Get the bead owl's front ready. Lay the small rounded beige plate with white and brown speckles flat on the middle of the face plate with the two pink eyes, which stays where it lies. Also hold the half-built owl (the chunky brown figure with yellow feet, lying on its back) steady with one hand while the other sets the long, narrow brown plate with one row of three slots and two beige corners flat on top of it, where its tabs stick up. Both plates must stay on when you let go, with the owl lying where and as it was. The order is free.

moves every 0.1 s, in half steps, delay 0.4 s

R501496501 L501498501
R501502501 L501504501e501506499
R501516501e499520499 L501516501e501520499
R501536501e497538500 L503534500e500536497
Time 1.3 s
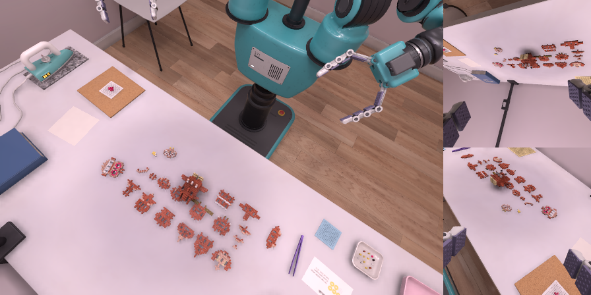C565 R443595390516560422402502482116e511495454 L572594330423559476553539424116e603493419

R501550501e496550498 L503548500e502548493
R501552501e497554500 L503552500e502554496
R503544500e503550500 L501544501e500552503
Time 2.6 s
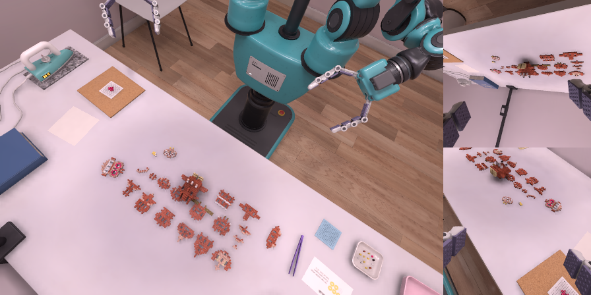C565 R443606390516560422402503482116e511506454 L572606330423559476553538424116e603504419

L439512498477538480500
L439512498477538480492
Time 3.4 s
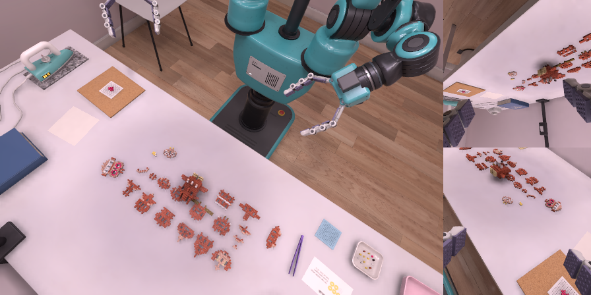C565 R443606390516560422402503482116e511506454 L554610329430570490525511404108e606504414

L441514497478538482500
L441514497477538480492
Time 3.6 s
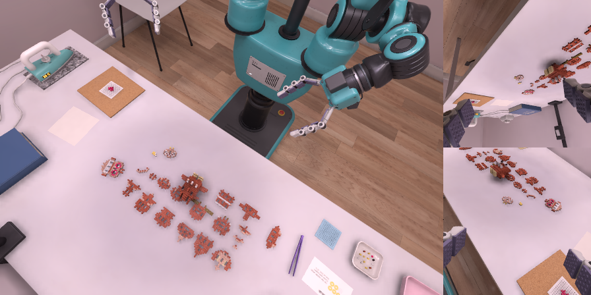C565 R442606390516560422402503482116e511506454 L549612329433574493514503401101e607503411

L441514497477538480500
L441514497477538480500
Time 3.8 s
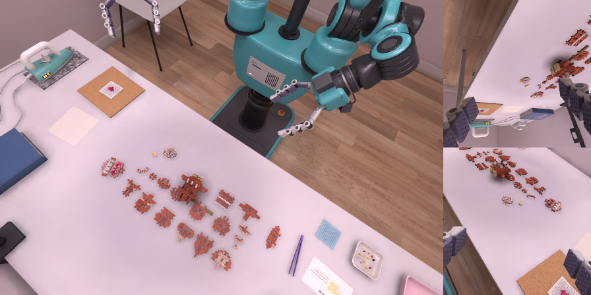C565 R442606390516560422402503482116e511506454 L542614328437578496500495400100e606503408

L442516498480538481500
L441516497478538479492
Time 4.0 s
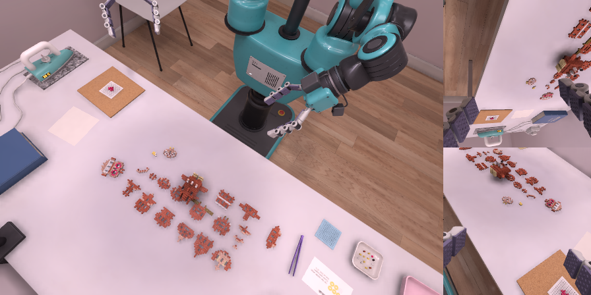C565 R442606390516560422402503482116e511506454 L538615328441580497491490401093e605503405

L441516497477538480500
L441516497477538480500
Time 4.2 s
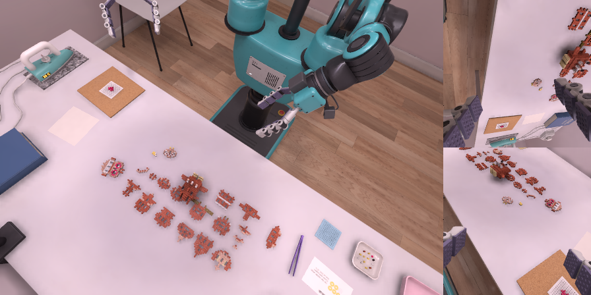C565 R442606390516560422402503482116e511506454 L533616328445584498480484403092e604503403

L442516496478538482500
L442518496478538482492
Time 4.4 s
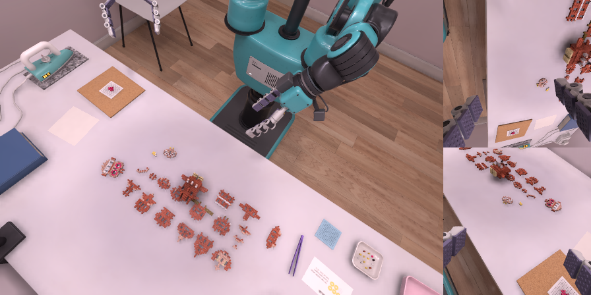C565 R442606390516560422402503482116e511506454 L528618328450587499468480407084e602504399

L442518496478538482500
L442518496477538480500
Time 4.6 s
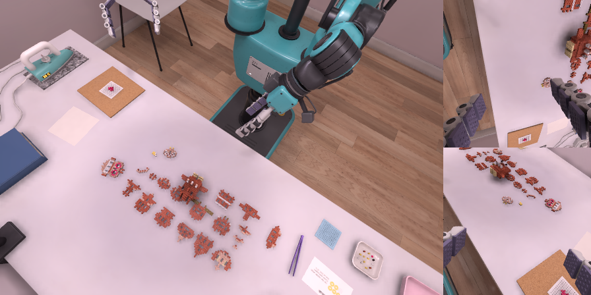C565 R442606390516560422402503482116e511506454 L522620327456590498454476415084e599504397

L444518497478538479500
L444520497478538479492
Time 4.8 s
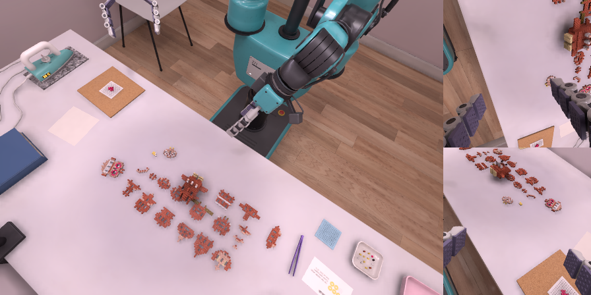C565 R442606390516560422402503482116e511506454 L518621327460592497446474420076e596505394

L442520496478538479500
L442520496478538482500
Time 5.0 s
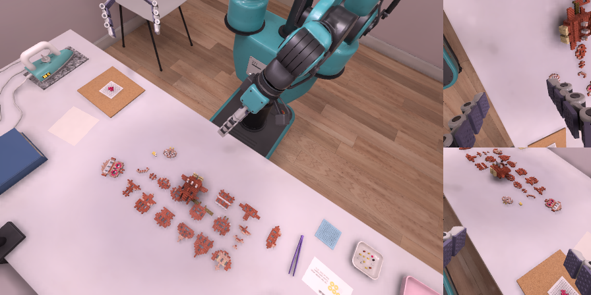C565 R442606390516560422402503482116e511506454 L512624326466594495434472431076e592506391

L442520496478538482500
L444522497478540482489
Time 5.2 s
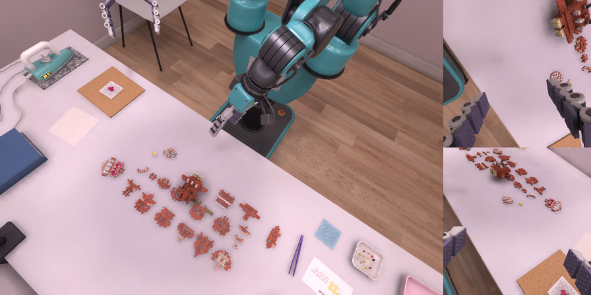C565 R442606390516560422402503482116e511506454 L507626326471596492425473440068e588507389

L445522496477540480500
L445524496477538480500
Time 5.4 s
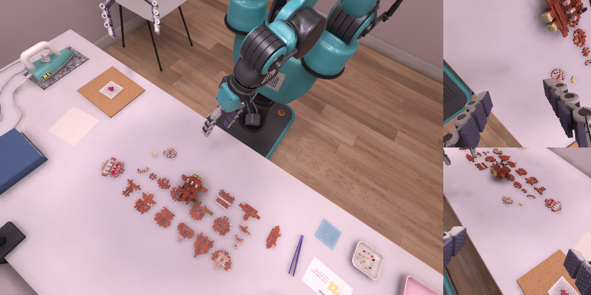C565 R442606390516560422402503482116e511506454 L503627326475596490419473448068e583508387

L445524496477538480500
L445524496477538480500
